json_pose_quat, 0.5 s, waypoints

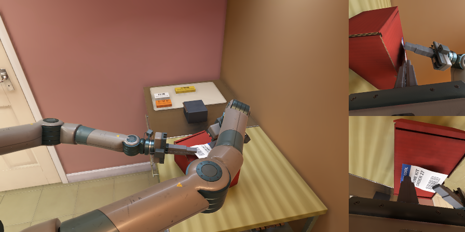R 840 -306 1069, 20 37 -91, -88 48 0, 0. L 758 -257 1072, 50 -85 -12, 12 -7 99, 0. Base. Camera 110 -589 1745, 69 45 -56, 54 -84 -2
{"right": {"position": [0.840, -0.306, 1.069], "rotation": [0.187, -0.497, 0.840, 0.110], "gripper": 0.000}, "left": {"position": [0.758, -0.257, 1.072], "rotation": [0.646, 0.715, 0.222, 0.153], "gripper": 0.000}, "base": [0.000, 0.000, 0.000]}

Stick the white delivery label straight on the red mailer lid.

{"right": {"position": [0.840, -0.306, 1.061]}, "left": {"position": [0.759, -0.257, 1.074], "gripper": 0.014}}
